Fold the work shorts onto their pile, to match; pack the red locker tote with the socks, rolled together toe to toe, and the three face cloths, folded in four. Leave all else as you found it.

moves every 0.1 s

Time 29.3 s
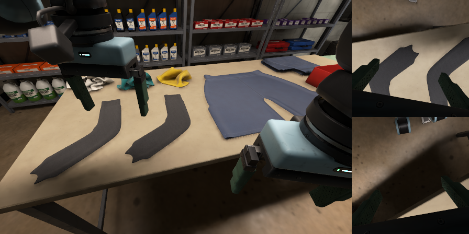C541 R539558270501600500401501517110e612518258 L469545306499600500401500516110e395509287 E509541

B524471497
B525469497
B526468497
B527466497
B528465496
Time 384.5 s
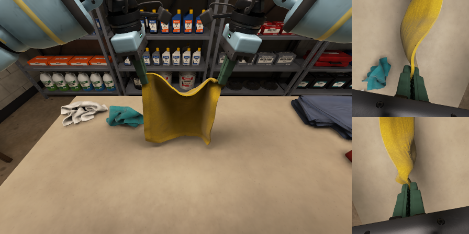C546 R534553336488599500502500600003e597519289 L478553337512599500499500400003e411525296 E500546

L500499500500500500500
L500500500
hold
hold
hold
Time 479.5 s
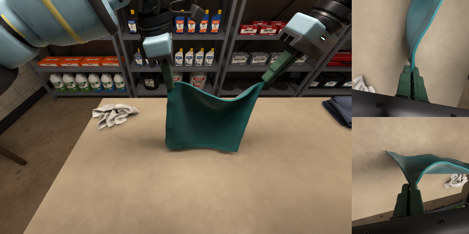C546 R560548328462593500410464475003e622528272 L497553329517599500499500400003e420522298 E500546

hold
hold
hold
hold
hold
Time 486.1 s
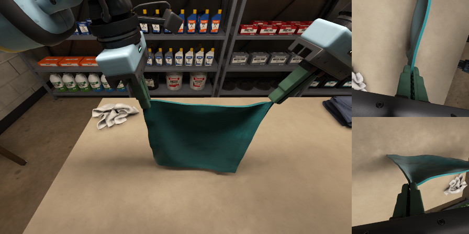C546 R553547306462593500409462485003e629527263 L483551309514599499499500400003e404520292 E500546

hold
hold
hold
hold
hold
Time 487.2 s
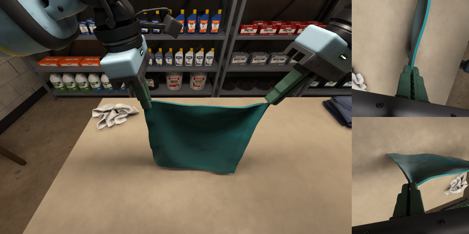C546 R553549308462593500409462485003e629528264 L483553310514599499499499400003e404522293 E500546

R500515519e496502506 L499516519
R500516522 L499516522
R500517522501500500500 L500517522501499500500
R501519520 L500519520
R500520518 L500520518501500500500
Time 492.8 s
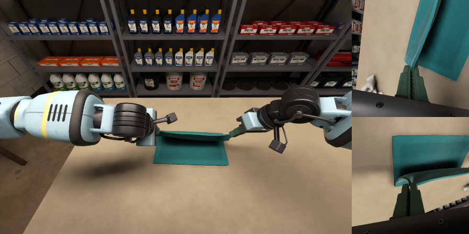C546 R552602323463589526408469475003e632549261 L482605330514583554499554416003e398548293 E500546

R500515481502500500500e507503488 L499514483504499500500
R499515482502500500500e506506489 L500514484504499500500
R500517482e506504490 L500515484504500500500
R500518483501500500500 L500517485503500500500
R500518485502500500500 L500517487503500500500
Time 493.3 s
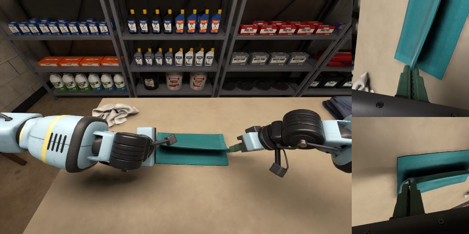C546 R552611314463588529408470475003e636551256 L481612321514579559500560420003e398555292 E500546

R500520485 L500517488503500500500e503512499
R500521487501500500500 L500519489503500500500e504511500
R500520489 L500518491e504512499
R500519492501500500500 L500517493501500500500
R500516495 L500514496501500500500
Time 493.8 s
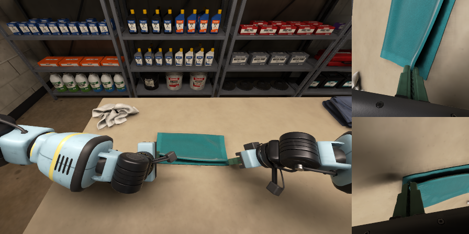C546 R552621307463587532408470474003e637555253 L481622316514577563500563423003e399561292 E500546

R500513496 L500512497501500500500
R500509498 L500508499
R500505499
L500501500
R500500500
hold
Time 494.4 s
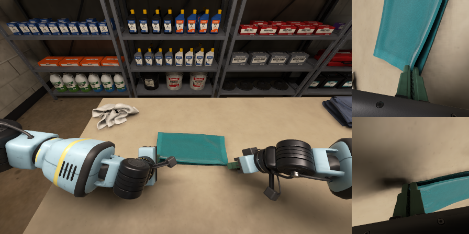C546 R552625306463587532408471474003e636557252 L481626315514576563500564423003e399564291 E500546

R500500500500500500506 L500500500500500500510
R501499499 L499499500500500500506
R502498498500500500506 L498497499501500500504
R503497498 L498496499
R503497498500500500505 L498497499500500500507
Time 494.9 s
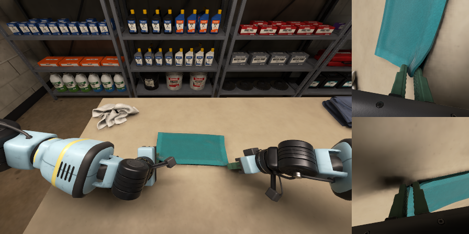C546 R553625306463587532408471474011e637556251 L481625315514576564500565424014e399564291 E500546

R502497498 L499497499
R503497498500500500506 L499497499500500500507
R503497498 L499497499
R503498498 L499497499
R502499499 L500498500
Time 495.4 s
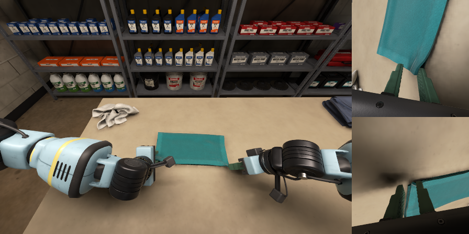C546 R554623304463587532408471474022e638555249 L480623315514576564500564424028e398563291 E500546

hold
hold
hold
R503499499499501501500 L495500499499500500500
R507497498498502501503 L490499497499500500503
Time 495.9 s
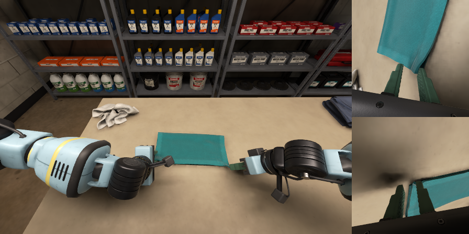C546 R555623304462587531408469475022e638555248 L479623314514576563500564423028e397563290 E500546

R511495497497503501500 L485498497498500500500
R512494497496504501500 L483498497497500500500
R510493500494508501500 L486497499496498499500
R505492503493512501505 L490497500494497498500e491490496
R503491505492515501500 L493495501492496498500
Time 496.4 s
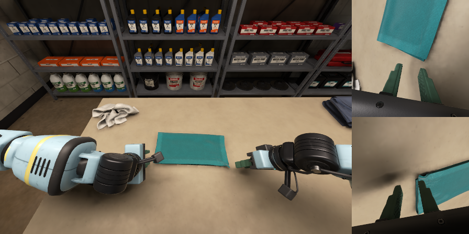C546 R560619304464589528407466489030e640553245 L472621314514580558503559419031e390559287 E500546

R503491505491515501500 L494494502492495497504
R503491506491515501500 L496493502492495497500
R503491506492515501505 L496493501492495497500
R503491506492515501500 L497491502492495497500
R503490507492516501500 L498490503492494497504
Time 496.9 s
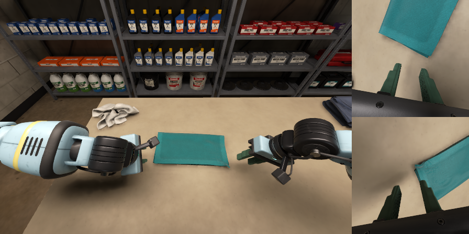C546 R562614307470593523410465524035e639552249 L470617315513588546515544411039e387554285 E500546

R503490509492516501500 L499489504492495497500
R503491509492515501504e496493510 L500488504492495497500
R502492508493513501500 L500489505493496498500
R502492507494511501500 L501491504494496498500
R502494505495508501500 L502493503496497499500
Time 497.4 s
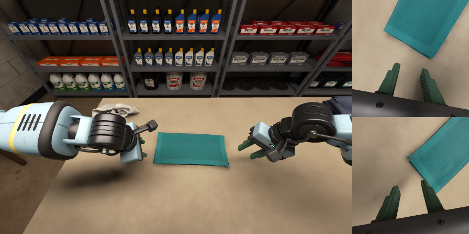C546 R563610311473595518419468548039e637549253 L470612317514592536523532408039e386551286 E500546

R501496504497505500500 L502494503497498499500
R500498502499503500500 L501497502
R500499501
R500500500500500500500
hold
hold
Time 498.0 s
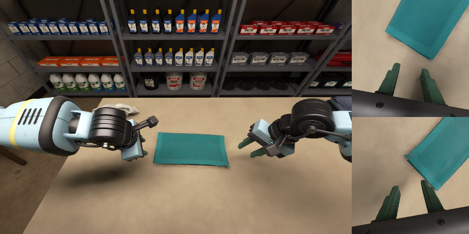C546 R563609312474595517422469554039e636549254 L470610317514593534525530408039e387550286 E500546

R500500501499503500500 L500500501499499500500
R499500501498506500500 L501500501499497499500
R498500502497510501500 L502500502498494499500
R498500503496514501500 L502501503497493498503
R497500503496517501500 L502501504496492498500
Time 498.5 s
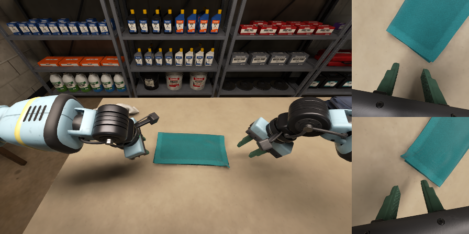C546 R562609313476596517433471568039e635549256 L471611318513594531534525409042e388550287 E500546

R496501503495518501500 L501500504496491498500
R497501503495518502500 L502500504496491498500
R497500503495519502500 L503500504496491498500
R497500503495519501500 L503500504496491498500
R497501503495518501500 L502500503496491498500
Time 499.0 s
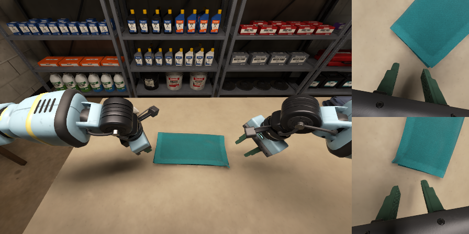C546 R561609315479596516461477589039e633550260 L472611321512596526550517415042e390551289 E500546

R497501503495518501500 L502501503496490498500
R496501503495519501503 L503500503496490498500e505498503
R496501503495519501500 L503500504496491498500
R497501503495519502500 L503500504496491498500
R497501503495518502500 L502501503496491498500
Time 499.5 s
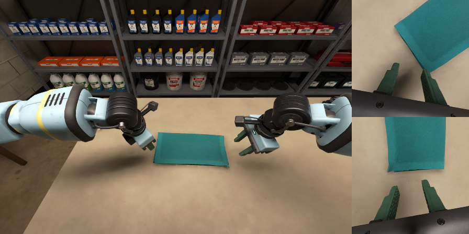C546 R559610316482597514491484598042e631551263 L474611322511597521563510423042e393552290 E500546

R497500503495518501500e496498507 L503500503496491498500
R496500502495518501500 L503500503496491498500
R496500502495519501500 L503500503496491498500
R497501503495519501500 L502500503496491498500
R497501503496518502500 L502501502496491498500
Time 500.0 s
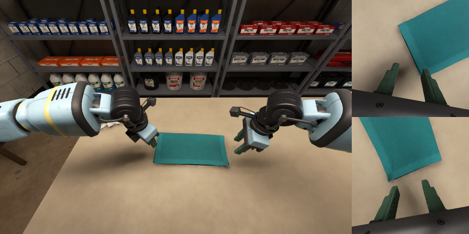C546 R557610317484598512526493596042e628551267 L475611324511598516576502434042e395553291 E500546

R496501502496518502500 L503500502497491498500
R496501502495519501500 L503500503497491498500
R497502503495519501500 L503501503497491499500
R496503503496519501500 L503502503496491499500
R496504502496519500500e495499506 L503503502496491499500
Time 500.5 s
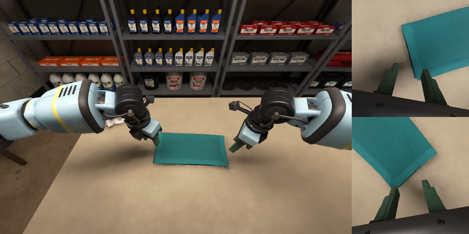C546 R555610319485598509558501582042e626552270 L477611325512599512586496448042e398554292 E500546

R497504502496519500500e495498506 L502504502497491499500
R497504503496518501500 L502504502497491499500
R496506503495518501500 L503505502497491499500
R496506503495519501500 L503505503497491499500
R497507502496519500500 L503507502496491500500
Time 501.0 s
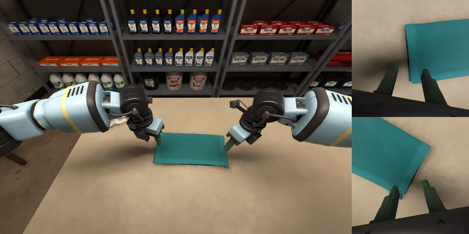C546 R553614320487599506584508553042e623553273 L478614326512599507594491466042e400556293 E500546

R497507502496519500500 L503507502496491500500
R497508502496519501500 L503508502497491499500
R496508502496518501500 L503508502497491499500
R496509503496518500500 L503508502497491499500
R496509503496519500500 L503508502497491499500
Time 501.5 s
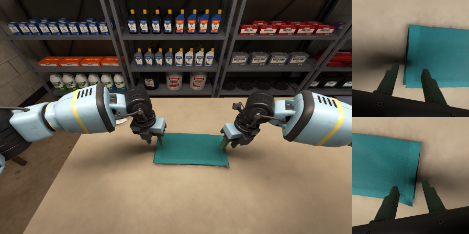C546 R551618322488599503597511520042e620556276 L480618328512599503598489483042e403559294 E500546

R496509502496519501500 L503509501497491499500
R497507502497516501500 L503507501497492500500
R498506502497513501500e497500503 L502506501497494500500e504500502
R498505501498510500500 L502505501498496499500
R498503501498507500500 L501503501499497499500
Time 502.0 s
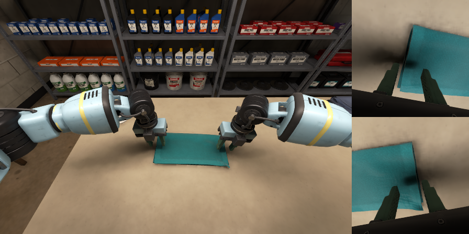C546 R550621323487599501599513494042e618557277 L481622328513599500599487495042e405560294 E500546

R499502500
R500501500500501500500 L500500500500499500500
hold
hold
R500501499 L500502500
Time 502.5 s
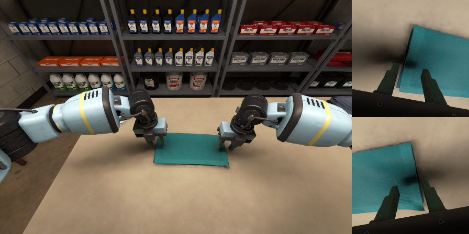C546 R550622323487599501599513492042e618557277 L481622328513599500599487496042e405560294 E500546

R500503499 L500504500
R501506499 L501506500500501500500
R501507498500500500503 L501507500
R502507498 L500507500500501500500
R501506498 L500507500
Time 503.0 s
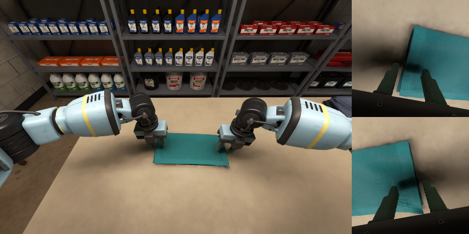C546 R550625322487599501599513492045e618559277 L481625328513599499599487495042e405562294 E500546

R501505498 L500506500
R501504499 L500504500
L500502500
hold
hold
hold
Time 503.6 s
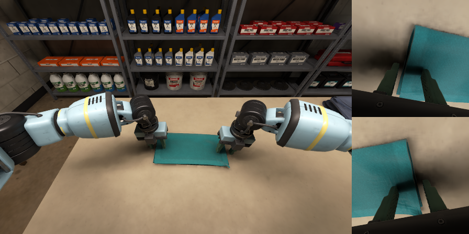C546 R551626321487599501599513492045e619559276 L481627328513599499599487495042e405563294 E500546

R500502500 L500501500
R500503500 L500503500
R499504500 L500504500
R499504500 L500504500
R500504500 L500504500
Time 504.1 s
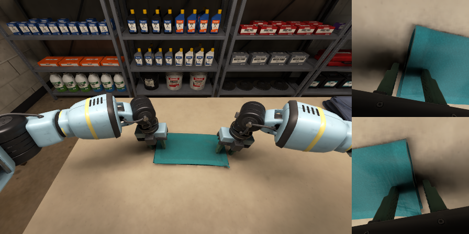C546 R550628321487599501599513492045e618560276 L481628328513599500599487495042e405564294 E500546

R500504500 L500504500
hold
hold
R500503502
R500503503
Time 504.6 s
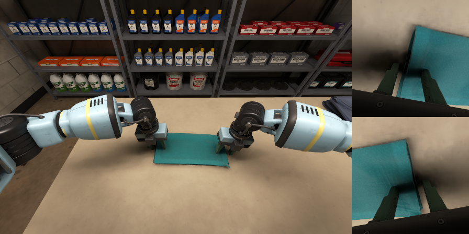C546 R550628322488599501599512492045e618560277 L481629328513599500599487495042e406564294 E500546

R501503505
R501503507
R501503508
R501503508
R501503508
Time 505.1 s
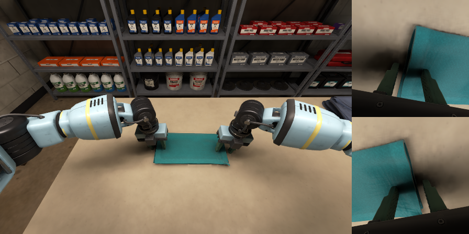C546 R551628324488599500599512492045e617560278 L481629328513599500599487495042e406564294 E500546

R501503507
hold
R500503504
hold
hold
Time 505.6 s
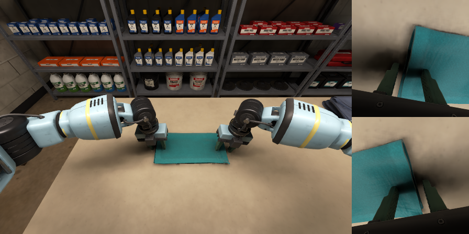C546 R551628325488599500599512492045e617561278 L481629328513599500599487495042e406564294 E500546

R500503503501500501495 L501502500500501500497
R499503503501500502489 L502502500500501499491
R497503502 L503502500499500498500
R496503501500499502490 L505502500499500497485
R495503501500499504490 L506502500500500496500
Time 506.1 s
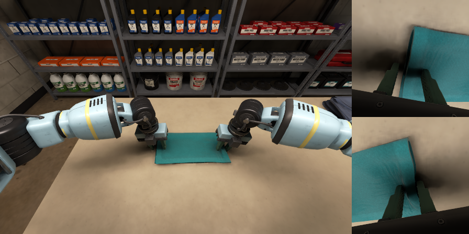C546 R550628326485599501599515492025e617561278 L482629328514599499599486495042e405564294 E500546

R497502500500500504497 L507502500500500495480
R497503500500500504500 L504501501500500496500
R497503500500500504496 L503501501500500496496
R496503500500500504500 L503501501500500495500
R497503500500500504496 L501501501500500496497
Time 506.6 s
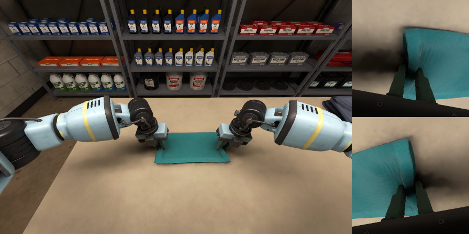C546 R548628326478597502597523493016e618562276 L484629328523597499597477494016e404566293 E500546

R496503500500500505500 L501501501500500496500
R497503500501500505495 L501501501500500496495
R496503500500500505500 L502502501500500496500
R497503500500500504493 L501501501500500497493
R497503500500500503493 L502501501500500498493
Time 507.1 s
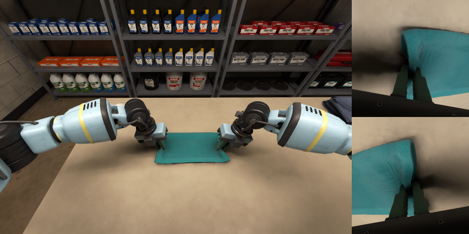C546 R547628326471596502595529493011e620563274 L485629328529596498595471494011e402568291 E500546

R498503500500500502495 L501501501500500499495
R497503500500500501495 L500501501500500499495
R497503500500500501495 L500501501500499499495
hold
L500501501500500500500
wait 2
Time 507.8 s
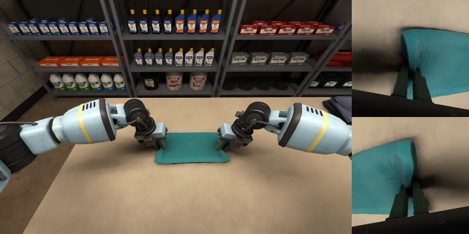C546 R547628326469595502595531493010e620563274 L485629328531595498595469495010e401568291 E500546

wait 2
R497498500 L501496500
R496492500 L502491500
R497484500500499500500 L503484500
R498479500 L503479500500499500500
R497474501 L502474501
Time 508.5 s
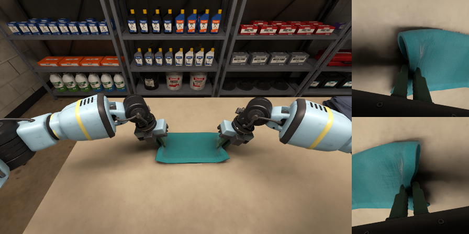C546 R546623325469595502595531493010e620561274 L486624327531595499595469495010e401565292 E500546

R497472501e500486503 L501472501
R496471501e499485504 L501471501
R496472502e499487504 L501471501
R496472502e498489504 L501472502
R496471502e498488504 L500472502
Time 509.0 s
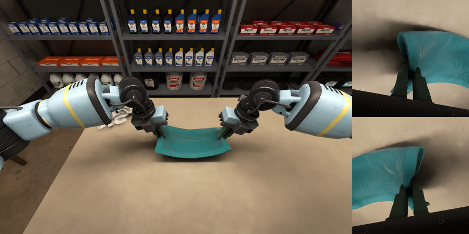C546 R544609326469595502595531493010e620554276 L487609328531595499595469496010e401558293 E500546

R495471502 L500471503
R495473502 L500473502
R496471503 L501471502
R496471503 L500471502
R495472503 L500472502
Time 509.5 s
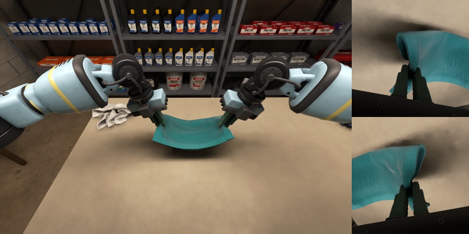C546 R541592328469595502595531493010e618548279 L487592330531595499595469496010e402551295 E500546

R494472503 L500472503500501500500
R496476503 L500476502
R497479503 L500480502
R497485502 L500485502
R498489501 L500489501
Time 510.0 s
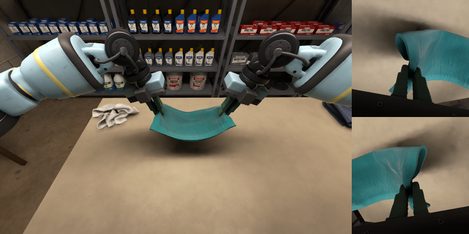C546 R539579329469595502595531493010e615543282 L487580331531595499595469495010e404545296 E500546

R499495501 L500495500e500493500
L500498500
hold
hold
hold
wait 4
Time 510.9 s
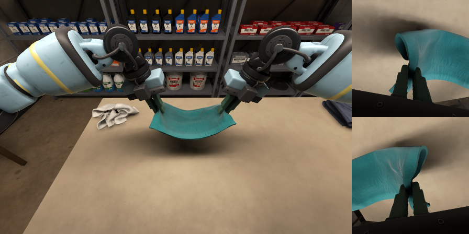C546 R539578329469595502595531493010e614543282 L487578331531595499595469495010e404543296 E500546

E506506
E520517
E530525
E527523
hold
